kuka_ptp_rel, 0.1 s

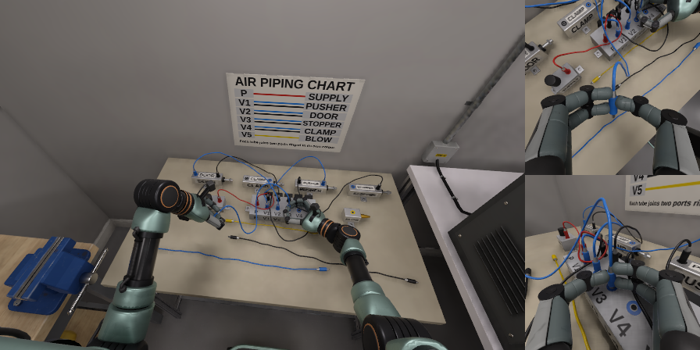R joints 16 -2 51 93 -49 -21, 610 -39 62, 61 77 -20, 79 -62 1, 4, tips 0 -12 129, 12 7 129, -12 10 132. L joints 1 7 119 27 -96 55, 480 179 172, 36 -35 -87, -70 -71 0, 3, tips 0 12 128, 12 -8 130, -12 -9 130. Torso joints 810. Base. Camera 130 9 770, 66 6 -75, 10 -100 0

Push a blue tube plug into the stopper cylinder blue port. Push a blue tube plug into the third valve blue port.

R: PTP_REL {A1 0.36, A2 0.00, A3 -0.87, A4 0.42, A5 -0.02, A6 -0.64}
R: GRIP(0.0)
L: PTP_REL {A1 0.07, A2 -0.01, A3 -0.10, A4 0.00, A5 0.00, A6 -0.02}
L: GRIP(0.0)
